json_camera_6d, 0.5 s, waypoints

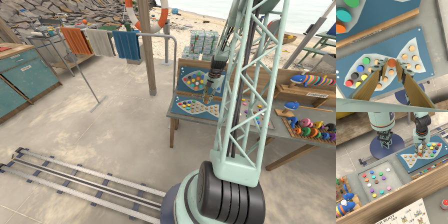R 343 -106 1029, 2 68 73, 72 50 -48, 30. Base. Camera 772, 0 -68 -73
{"arm": {"position": [0.343, -0.106, 1.029], "rotation": [0.689, -0.537, 0.486, 0.725, 0.496, -0.479], "gripper": 0.030}, "base": [0.000, 0.000, 0.000]}

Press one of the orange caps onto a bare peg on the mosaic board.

{"arm": {"position": [0.245, -0.107, 1.053], "rotation": [0.687, -0.531, 0.496, 0.727, 0.505, -0.466], "gripper": 0.000}, "base": [0.000, 0.000, 0.000]}
